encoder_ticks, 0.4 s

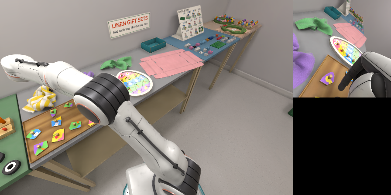R joints -44 36 65 -78 120 75, 600 318 76, 2 -7 -100, 34 -94 7, 7, tips 21 46 177, 22 86 178, 9 62 105, -14 57 94, -30 55 85. Torso joints 357. Base. Camera 17 133 583, 64 -21 -74, -31 -95 0
1548,2462,2785,1163,3409,2901,7,21,46,177,22,86,178,9,62,105,-14,57,94,-30,55,85,357,0,0,2048

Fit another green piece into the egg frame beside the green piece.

1454,2510,2706,1180,3331,2837,7,22,47,177,22,86,178,9,62,106,-14,58,93,-30,55,84,357,0,0,2048
